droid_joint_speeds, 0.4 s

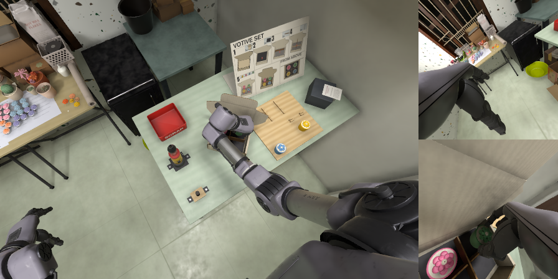R joints 11 0 68 -35 -94 112, 418 -377 90, -1 0 -100, -35 -94 1, 26, tips 15 19 124, 23 74 125, 5 45 62, -12 43 56, -28 40 51. L joints 1 25 108 21 -70 8, 487 386 229, 0 0 -100, -100 0 0, 96, tips 15 12 123, 26 -105 124, 5 -106 125, -16 -106 122, -40 -102 103. Torso joints 643. Base. Camera 205 -34 930, 29 -22 -93, -60 -80 0

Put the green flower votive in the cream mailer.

[0.07, 0.00, -0.37, 0.00, 0.25, 0.17, 0.89, 0.000, 0.000, 0.000, 0.000, 0.000, 0.000, 0.000, 0.000, 0.000, 0.000, 0.000, 0.000, 0.000, 0.000, 0.000, 0.00, 0.00, 0.00, 0.00, 0.00, 0.00, 0.00, 0.000, 0.000, 0.000, 0.000, 0.000, 0.000, 0.000, 0.000, 0.000, 0.000, 0.000, 0.000, 0.000, 0.000, 0.000, 0.000, 0.000, 0.000, 0.000]
